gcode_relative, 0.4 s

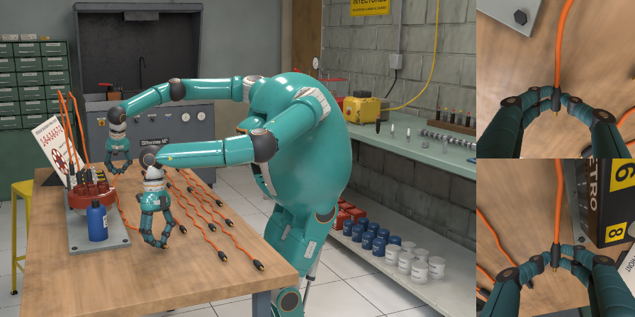R 601 -286 73, 1 -26 -97, 98 -20 6, 10, tips 0 -14 145, 12 15 146, -12 12 146. L 577 365 30, 0 12 -99, -91 -40 -4, 9, tips 0 15 145, 12 -12 146, -12 -12 146. Base. Camera 814 1664 595, -33 -91 -25, -94 35 -1

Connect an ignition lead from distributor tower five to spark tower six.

T1 G91 G1 X0.0 Y0.0 Z0.0 A0.0 B0.0 C0.0 S0.0
T2 G91 G1 X0.5 Y-0.2 Z36.4 A0.0 B0.0 C0.0 S0.0
T2 M100 (thumb) 0.0 8.9 6.5
T2 M100 (index) 0.0 -6.5 3.7
T2 M100 (middle) 0.0 -6.4 3.8
